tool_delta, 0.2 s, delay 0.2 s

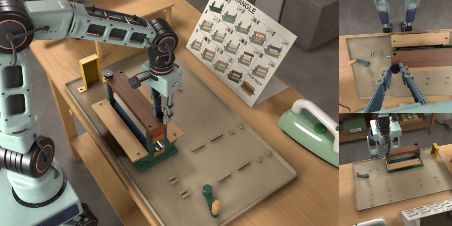R -19 887 780, 0 100 0, -71 0 70, 27. Base. Camera 1112, 0 75 66, 100 0 0

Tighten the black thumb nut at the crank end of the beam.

R500500500500500433515 B500500500
